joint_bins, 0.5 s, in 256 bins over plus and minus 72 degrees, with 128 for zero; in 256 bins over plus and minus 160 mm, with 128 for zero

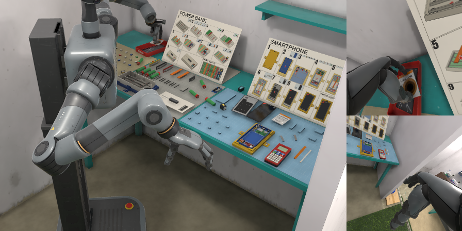R joints -35 57 60 133 82 -86 6, 354 -494 253, 0 0 -100, 100 0 0, 96, tips 17 -13 122, 29 106 123, 6 107 125, -18 107 121. L joints 87 120 -125 74 -93 34 -130, 346 781 86, 0 1 -100, -35 -94 -1, 34, tips 15 -12 124, 27 -81 125, 6 -45 64, -14 -43 56. Torso joints 670. Base. Camera 209 -1368 1026, 9 82 -57, 99 -10 2

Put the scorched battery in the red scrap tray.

128 128 128 128 128 128 128 255 128 128 128 128 128 128 128 128 128 128 128 128 128 129 129 130 125 129 131 50 128 128 128 128 128 128 128 128 128 128 128 128 128 128 128 128
